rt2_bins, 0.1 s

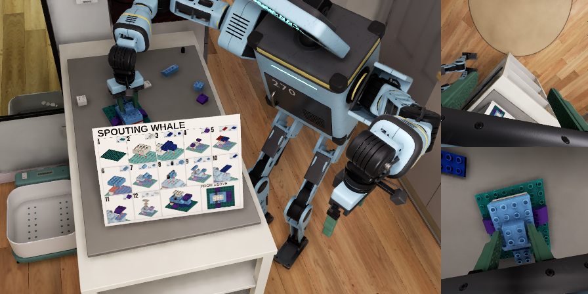R 459 -448 87, -1 0 -100, 94 -35 -1, 40. L 583 396 381, 0 0 -100, 100 -10 0, 110. Base. Camera 1285 542 1296, -55 -39 -74, -63 77 6

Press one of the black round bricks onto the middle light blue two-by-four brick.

0 128 128 128 128 128 128 162 128 128 128 128 128 128 0 128 128 128
